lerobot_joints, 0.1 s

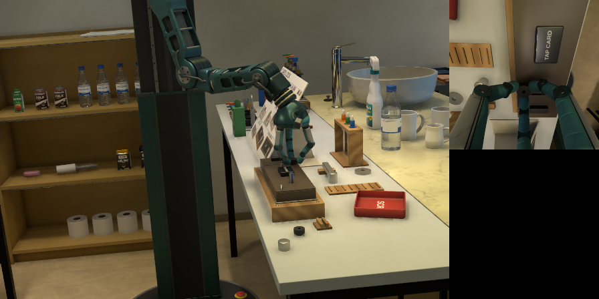R joints -45 14 84 12 -60 162, 382 328 911, -1 0 -100, -49 -87 0, 21, tips 0 -19 151, 16 9 152, -16 9 152. Torso joints 827. Base. Camera 1933 43 1373, -96 6 -26, 8 99 -7
{"j1.pos": -44.8, "j2.pos": 13.8, "j3.pos": 84.5, "j4.pos": 11.7, "j5.pos": -60.2, "j6.pos": 162.2, "grip.pos": 14, "thumb_x.pos": 0.0, "thumb_y.pos": -19.2, "thumb_z.pos": 151.5, "index_x.pos": 15.7, "index_y.pos": 9.0, "index_z.pos": 151.8, "middle_x.pos": -16.4, "middle_y.pos": 9.5, "middle_z.pos": 152.2, "t1.pos": 827.5, "forward.pos": 0.0, "left.pos": 0.0, "turn_left.pos": 0.0}

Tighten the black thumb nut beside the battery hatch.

{"j1.pos": -44.3, "j2.pos": 14.1, "j3.pos": 84.6, "j4.pos": 14.6, "j5.pos": -61.8, "j6.pos": 156.7, "grip.pos": 15, "thumb_x.pos": 0.0, "thumb_y.pos": -21.2, "thumb_z.pos": 151.5, "index_x.pos": 16.0, "index_y.pos": 8.7, "index_z.pos": 151.5, "middle_x.pos": -17.4, "middle_y.pos": 10.5, "middle_z.pos": 152.2, "t1.pos": 827.5, "forward.pos": 0.2, "left.pos": 0.0, "turn_left.pos": 0.0}
